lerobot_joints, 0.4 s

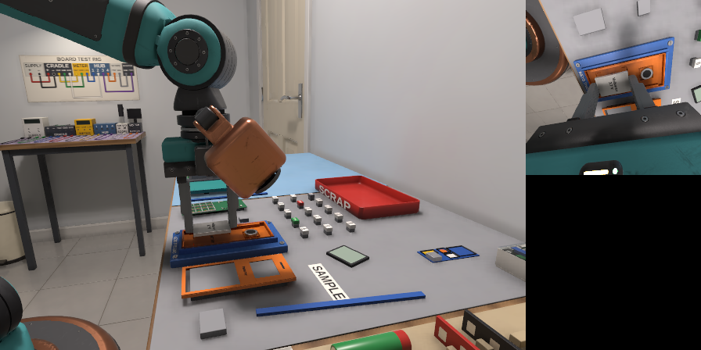R joints 14 -9 121 0 68 70, 522 -116 43, 0 0 -100, 99 11 0, 51. Camera 547 -539 211, 12 96 -24, 99 -13 -2
{"j1.pos": 14.0, "j2.pos": -9.4, "j3.pos": 121.5, "j4.pos": -0.2, "j5.pos": 67.6, "j6.pos": 69.8, "grip.pos": 46}

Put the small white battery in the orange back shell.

{"j1.pos": 14.1, "j2.pos": -8.9, "j3.pos": 122.6, "j4.pos": -0.2, "j5.pos": 66.0, "j6.pos": 69.8, "grip.pos": 43}
